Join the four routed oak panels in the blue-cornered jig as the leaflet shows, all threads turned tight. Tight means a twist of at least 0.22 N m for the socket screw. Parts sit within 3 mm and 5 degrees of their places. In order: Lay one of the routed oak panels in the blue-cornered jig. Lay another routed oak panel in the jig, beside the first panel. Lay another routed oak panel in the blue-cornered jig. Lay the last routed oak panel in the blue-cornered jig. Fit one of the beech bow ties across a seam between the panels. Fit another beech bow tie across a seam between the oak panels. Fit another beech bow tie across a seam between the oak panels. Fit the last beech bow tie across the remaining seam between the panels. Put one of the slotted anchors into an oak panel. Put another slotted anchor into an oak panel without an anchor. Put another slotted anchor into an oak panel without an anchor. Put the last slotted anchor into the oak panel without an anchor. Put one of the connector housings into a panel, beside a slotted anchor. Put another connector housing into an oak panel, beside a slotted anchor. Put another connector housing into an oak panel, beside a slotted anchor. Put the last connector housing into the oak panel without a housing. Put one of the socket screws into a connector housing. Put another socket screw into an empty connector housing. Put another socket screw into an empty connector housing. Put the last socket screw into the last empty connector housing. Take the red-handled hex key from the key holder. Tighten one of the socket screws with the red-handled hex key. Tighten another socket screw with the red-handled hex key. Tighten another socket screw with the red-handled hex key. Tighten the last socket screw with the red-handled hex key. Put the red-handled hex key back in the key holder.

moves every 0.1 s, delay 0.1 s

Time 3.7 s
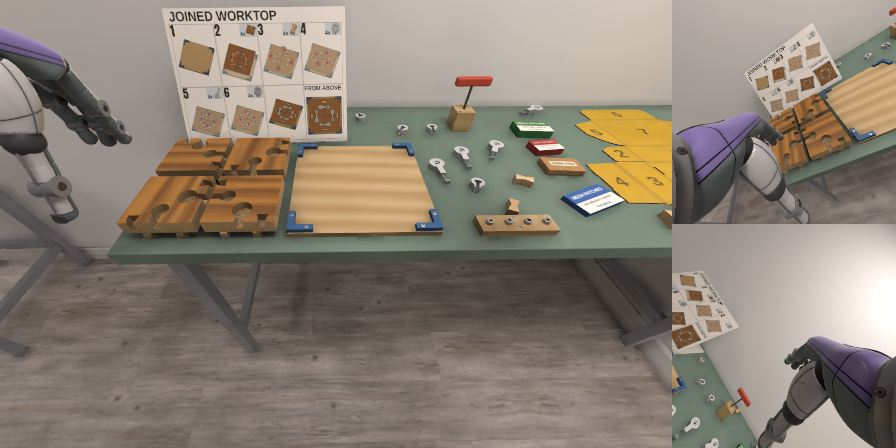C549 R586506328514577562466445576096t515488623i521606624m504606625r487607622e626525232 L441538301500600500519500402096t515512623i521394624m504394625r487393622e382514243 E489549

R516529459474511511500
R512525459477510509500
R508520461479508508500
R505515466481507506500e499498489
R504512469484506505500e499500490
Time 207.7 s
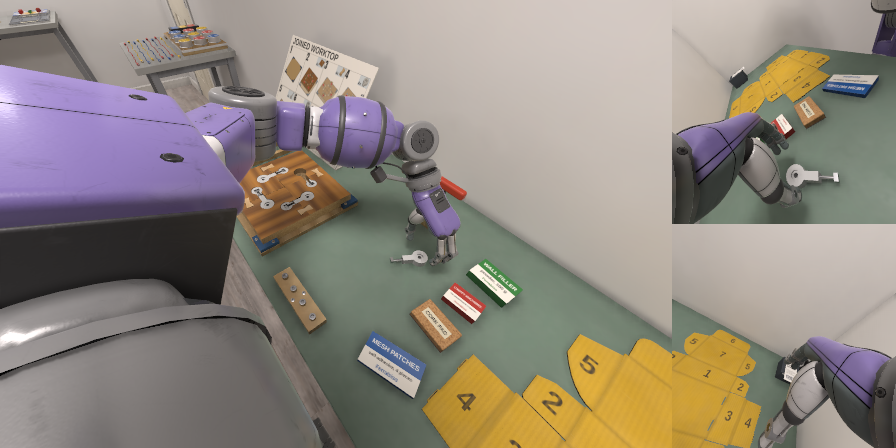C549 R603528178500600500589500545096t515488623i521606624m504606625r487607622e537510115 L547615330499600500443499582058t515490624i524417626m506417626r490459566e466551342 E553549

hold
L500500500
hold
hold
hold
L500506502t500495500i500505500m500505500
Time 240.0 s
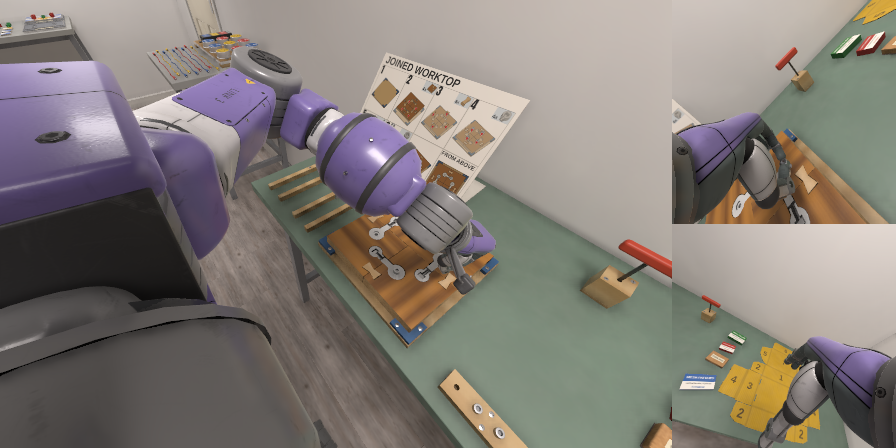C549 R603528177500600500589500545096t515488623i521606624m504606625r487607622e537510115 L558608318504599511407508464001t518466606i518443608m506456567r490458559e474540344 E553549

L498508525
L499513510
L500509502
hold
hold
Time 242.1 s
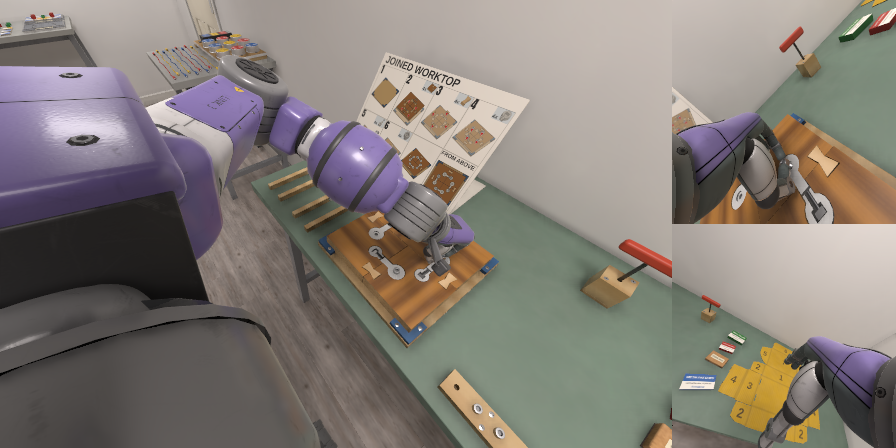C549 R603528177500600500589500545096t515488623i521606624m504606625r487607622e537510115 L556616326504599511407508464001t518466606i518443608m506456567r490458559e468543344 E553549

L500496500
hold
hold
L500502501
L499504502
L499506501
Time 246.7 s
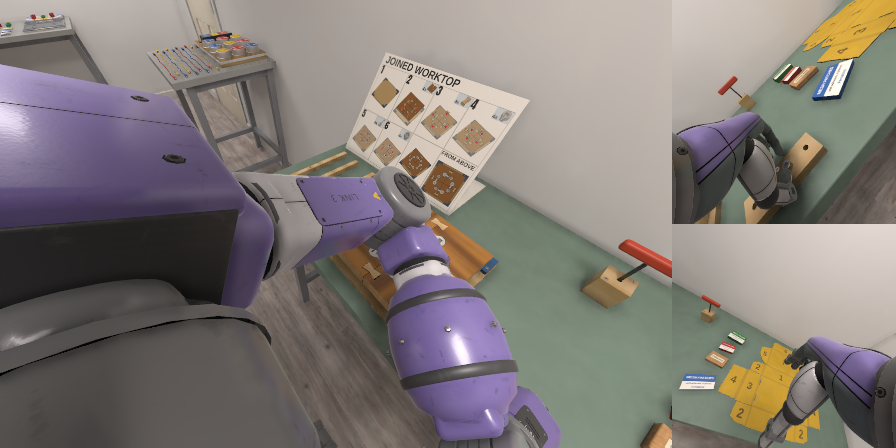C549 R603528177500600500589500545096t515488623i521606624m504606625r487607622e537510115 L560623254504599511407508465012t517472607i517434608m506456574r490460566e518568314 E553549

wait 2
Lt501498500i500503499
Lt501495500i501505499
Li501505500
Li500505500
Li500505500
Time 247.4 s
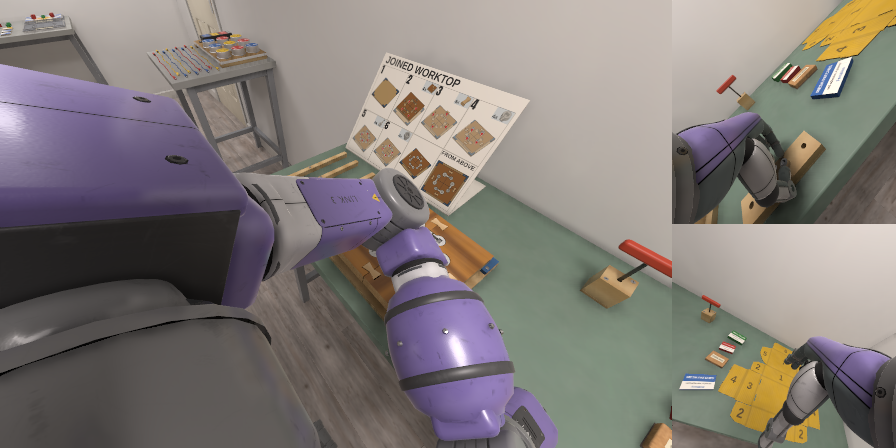C549 R603528177500600500589500545096t515488623i521606624m504606625r487607622e537510115 L560625254504599511407508465006t517468606i518438608m506456574r490460566e517568314 E553549

Li500505500
Lt500504500i501505500
Lt500501500i500500499
Lt500498499i500502498m500500498r500499499
Lt500496499i500501499m500500497r500500497
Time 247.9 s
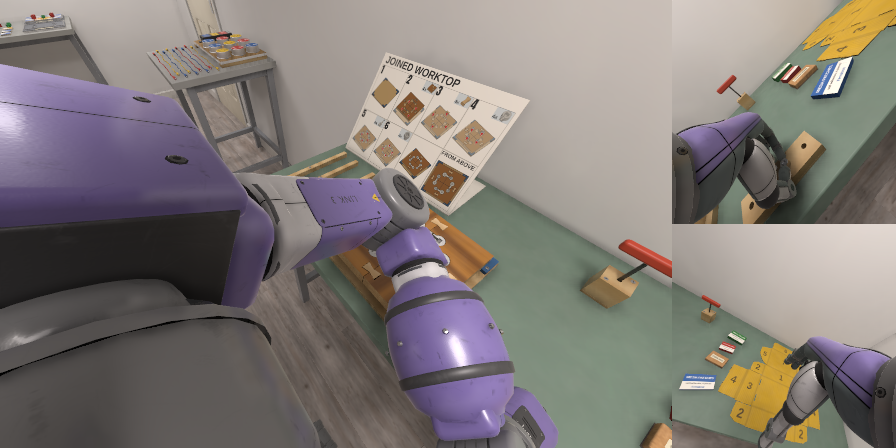C549 R603528177500600500589500545096t515488623i521606624m504606625r487607622e537510115 L560625255504599511407508465004t517469606i519444608m507456574r490460566e517568314 E553549

Lm500500497
Lt500498500i500503499m500500497r500500497
Lm500500497r500500497
Lm500500497
L501501500m500500497r500499498
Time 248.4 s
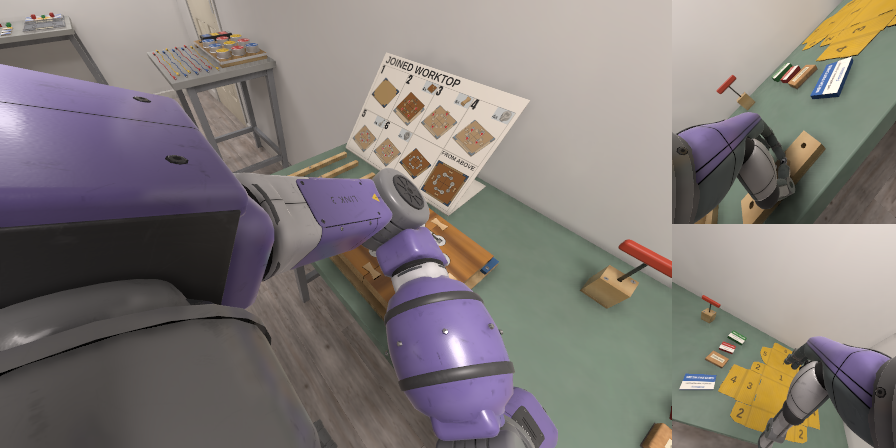C549 R603528177500600500589500545096t515488623i521606624m504606625r487607622e537510115 L559625254504599511407508465002t517466606i518443608m507456570r490460562e517568314 E553549

hold
hold
L501500500
L501498500e503496499
L501496500
L500495500
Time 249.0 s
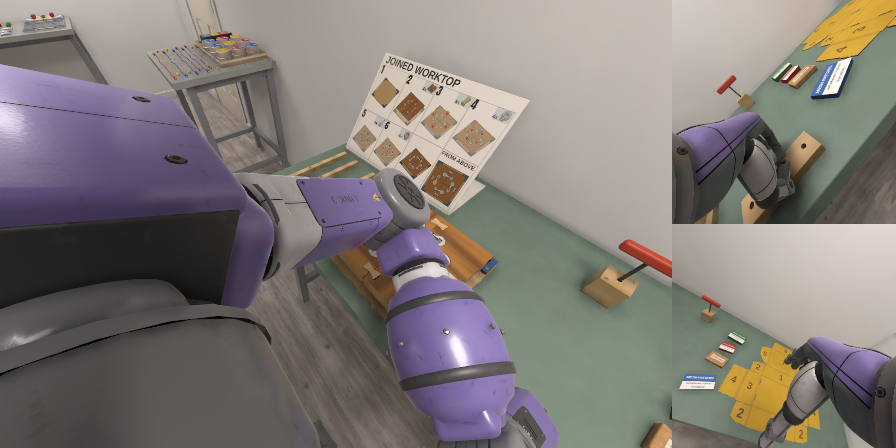C549 R603528177500600500589500545096t515488623i521606624m504606625r487607622e537510115 L560624254504599511407508465002t517466606i519443608m507456567r490459560e518568314 E553549

L500494500
L500494500t500497499i500504499r500499499
L500494500
L500494500
L500490500
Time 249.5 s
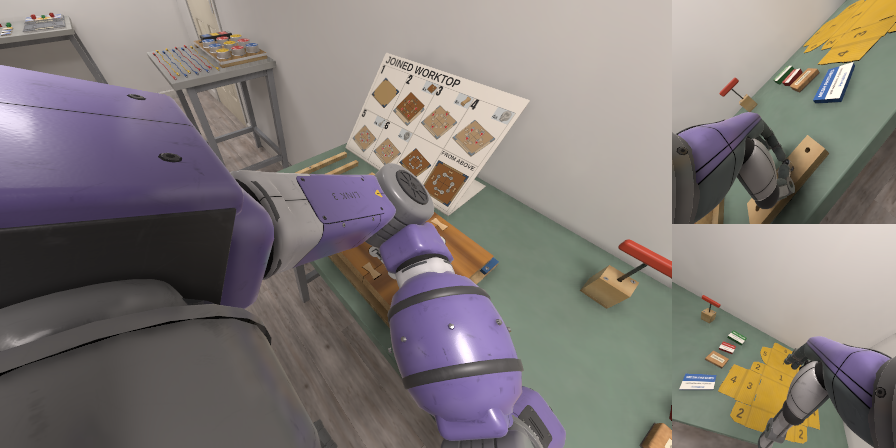C549 R603528177500600500589500545096t515488623i521606624m504606625r487607622e537510115 L560621254504599511407508465001t517466607i519445608m507456567r490458559e519566314 E553549

L500485503
L498484516
L496486532e483481528
L496490547e470475538
L494494557e457474541
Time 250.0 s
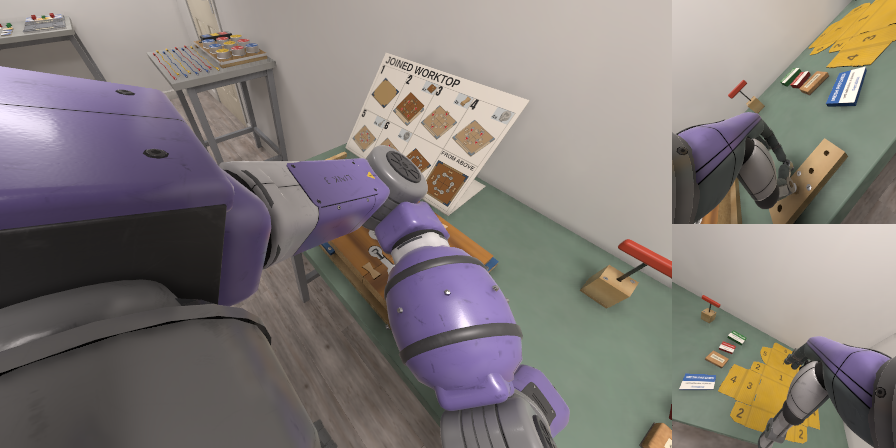C549 R603528177500600500589500545096t515488623i521606624m504606625r487607622e537510115 L559614261505599511407508465001t517466607i519445608m507456567r490458559e515561321 E553549

L493495560
L494495559t501496498i501503498
L494495561e445476526
L494496561e446476520
L494496560e449479513
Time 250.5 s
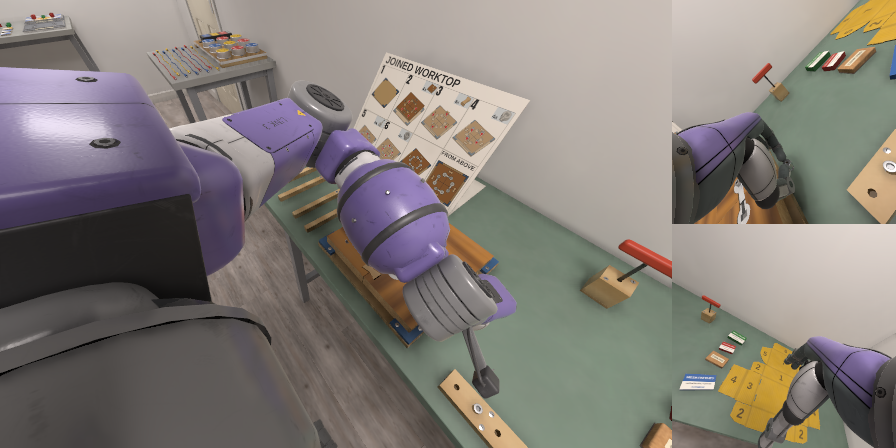C549 R603528177500600500589500545096t515488623i521606624m504606625r487607622e537510115 L556611293504599511407508465001t518466607i519445608m507456567r490458559e488548340 E553549

L493496561e452481508
L493495560
L494495561
L495495560
L494496560
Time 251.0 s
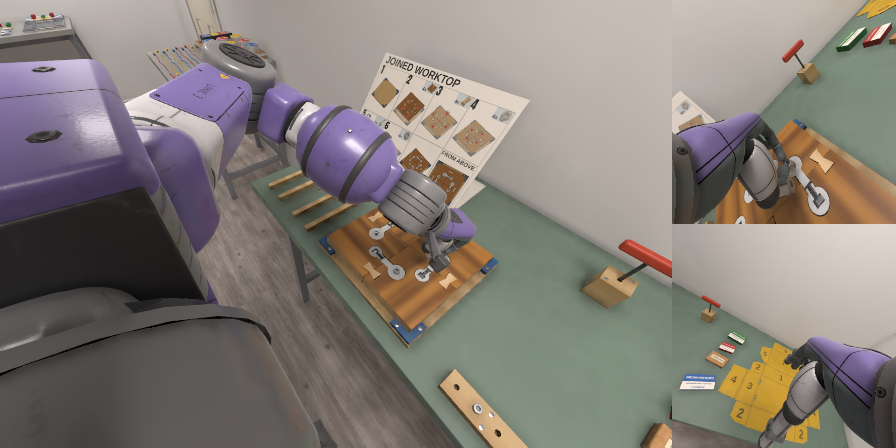C549 R603528177500600500589500545096t515488623i521606624m504606625r487607622e537510115 L553609326504599511407508465000t518466607i519445608m507456567r490458559e463538344 E553549

L495498552e485490499
L495503543501500500500
L497509527
L499513511
L500509502
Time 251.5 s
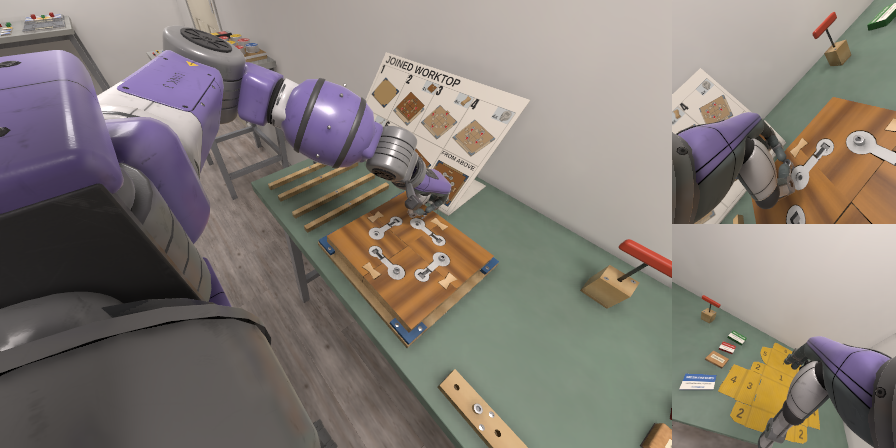C549 R603528177500600500589500545096t515488623i521606624m504606625r487607622e537510115 L550609351504599511407508465000t518466606i519445608m507456567r490458559e456535344 E553549

hold
L500500500
hold
hold
L498506500
L496511500
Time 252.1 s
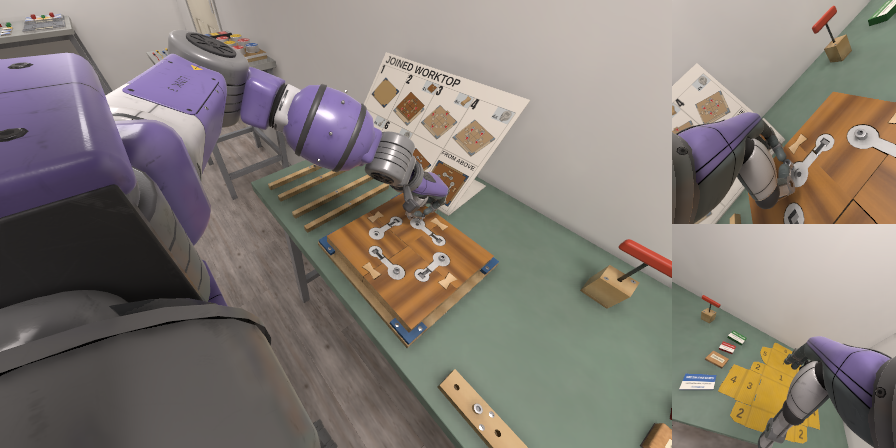C549 R603528177500600500589500545096t515488623i521606624m504606625r487607622e537510115 L550612352504599511407508465000t518466606i519445608m507456567r490458559e456536344 E553549

L497511500
L499509500
L500508500
L500507500
L500505500
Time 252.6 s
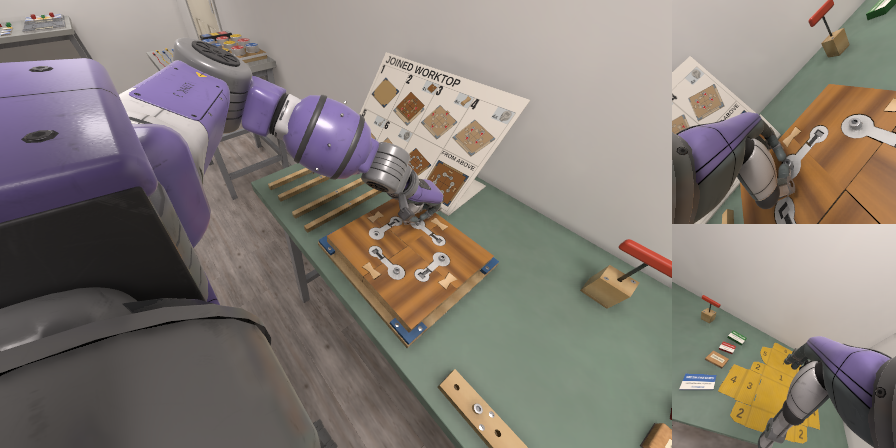C549 R603528177500600500589500545096t515488623i521606624m504606625r487607622e537510115 L549617352504599511407508465000t518466606i519445608m507456567r490458559e457538344 E553549

hold
hold
hold
L499500500
L499497500
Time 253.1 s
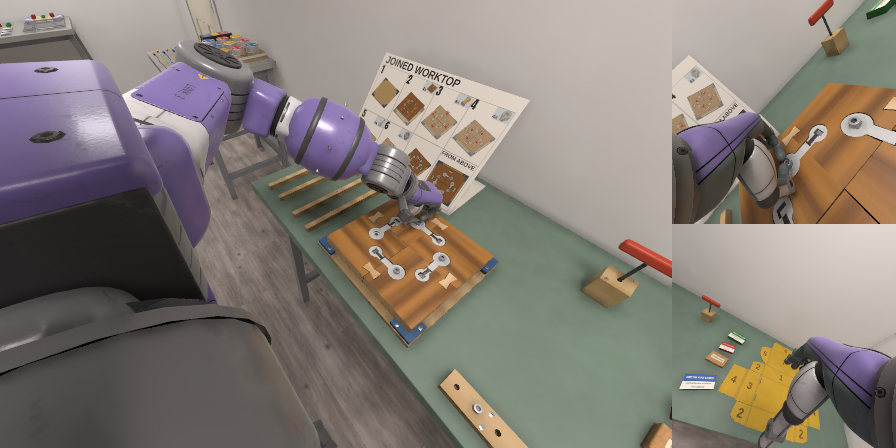C549 R603528177500600500589500545096t515488623i521606624m504606625r487607622e537510115 L549617352505599511407508465000t518466606i519444608m507456567r490458559e457538344 E553549

L500495500
L500494500
L500496500
hold
hold
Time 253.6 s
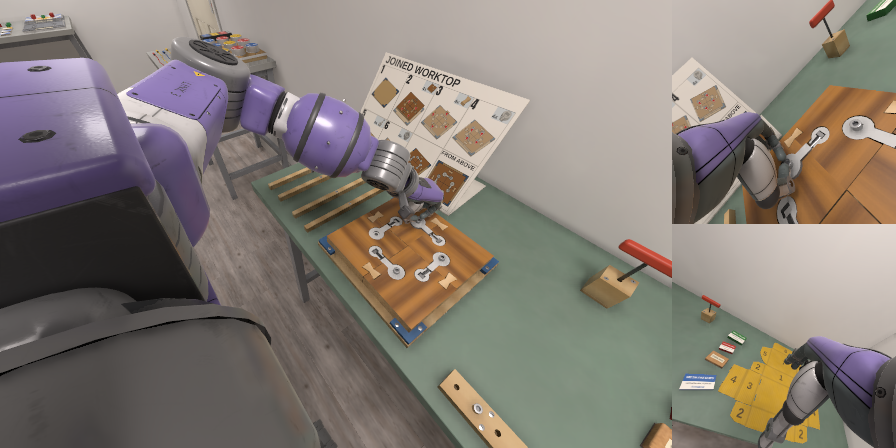C549 R603528177500600500589500545096t515488623i521606624m504606625r487607622e537510115 L549615352504599511407508465000t518466606i519444608m507456567r490458559e456538344 E553549

hold
L500501500
L500503500
L500506500
L500507500
hold
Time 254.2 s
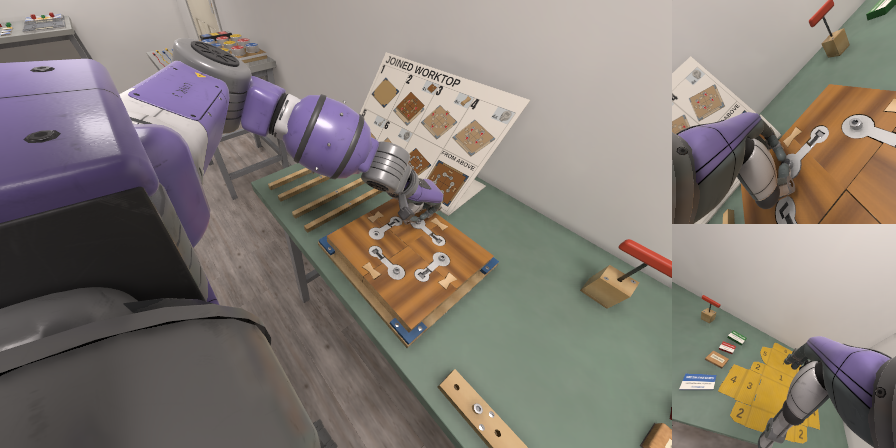C549 R603528177500600500589500545096t515488623i521606624m504606625r487607622e537510115 L549617352504599511407508465000t518466606i519444608m507456567r490458559e456538344 E553549

hold
hold
L499500500
L499497500
L500494501
L500493500
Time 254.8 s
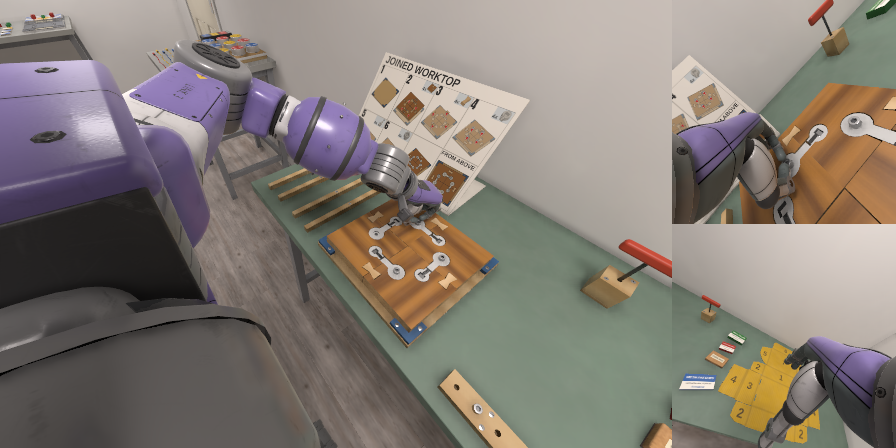C549 R603528177500600500589500545096t515488623i521606624m504606625r487607622e537510115 L549617352504599511407508465000t518466606i519444608m507456567r490458559e456538344 E553549

L500496500
hold
hold
hold
L501501498
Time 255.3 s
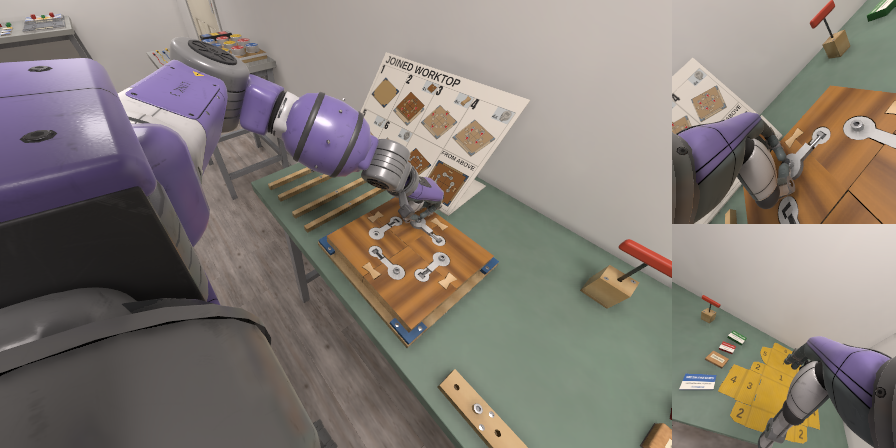C549 R603528177500600500589500545096t515488623i521606624m504606625r487607622e537510115 L549615352504599511407508465000t518466606i519444608m507456567r490458559e456538344 E553549

L501502497
L501504498
L500505499
L500506499
L500505499
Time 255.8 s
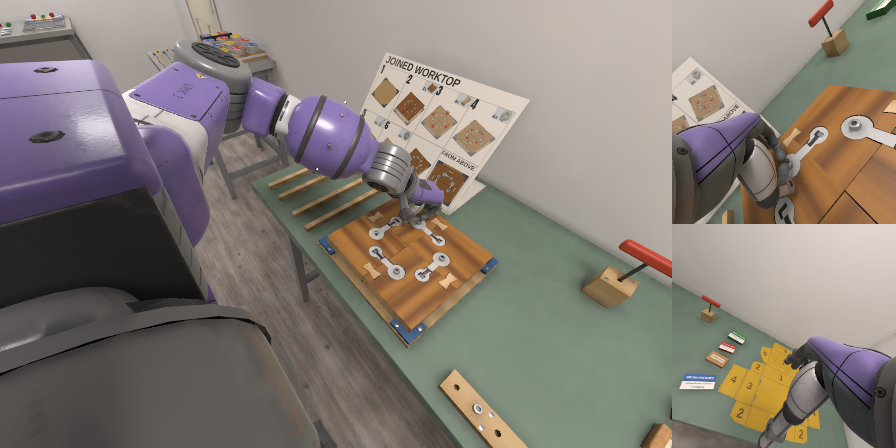C549 R603528177500600500589500545096t515488623i521606624m504606625r487607622e537510114 L549616352504599511407508465000t518466606i519444608m507456567r490458559e456538344 E553549

L500503499
hold
hold
L500500499
L500497499
L500495499
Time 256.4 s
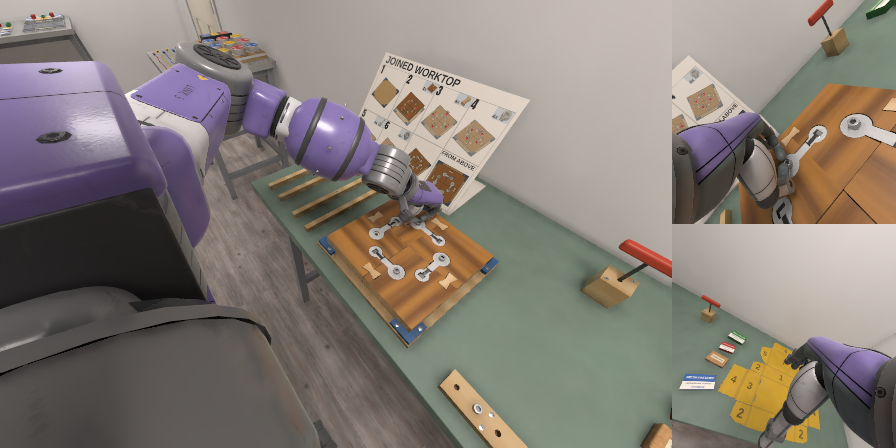C549 R603528177500600500589500545096t515488623i521606624m504606625r487607622e537510114 L549617352504599511407508465000t517465606i519444608m507456567r490458559e457539344 E553549

L500493499e500494500
hold
hold
hold
hold
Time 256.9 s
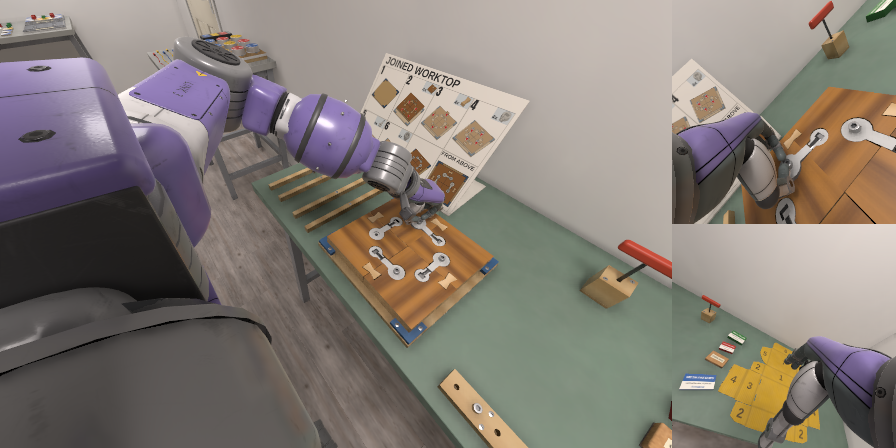C549 R603528178500600500589500545096t515488623i521606624m504606625r487607622e537511115 L549616352504599511407508465000t518466606i519444608m507456567r490458559e457538344 E553549

hold
L500500502
L500501503
L500503502
L500505501
L500505500
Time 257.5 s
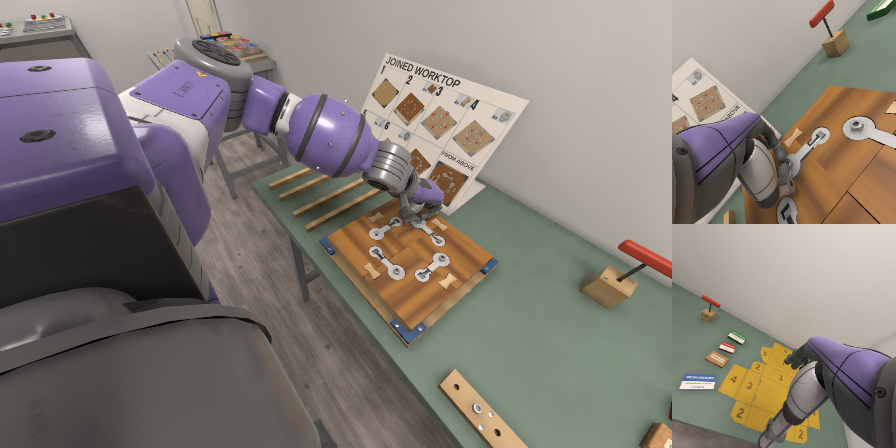C549 R603528178500600500589500545096t515488623i521606624m504606625r487607622e537511115 L549616352504599511407508465000t518466606i519444608m507456567r490458559e457538344 E553549

L500505500
hold
hold
hold
L500500500
L500497500
